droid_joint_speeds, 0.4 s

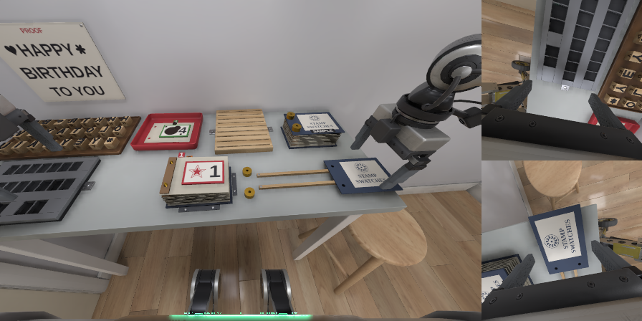R joints 126 71 -123 120 -80 86 -48, 363 -306 55, 0 0 -100, -100 -7 0, 110. L joints 101 91 -83 119 -81 105 -57, 313 404 100, 0 0 -100, 100 7 0, 110. Torso joints 251. Base. Head 0 49. Camera 118 0 341, 66 0 -75, 0 -100 0

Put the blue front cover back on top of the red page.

[-0.16, 0.01, -0.06, 0.03, -0.15, -0.16, 0.03, 0.00, 0.00, 0.00, 0.00, 0.00, 0.00, 0.00, 0.00, 0.00, 0.000, 0.000, 0.000, 0.000, 0.00, 0.00]
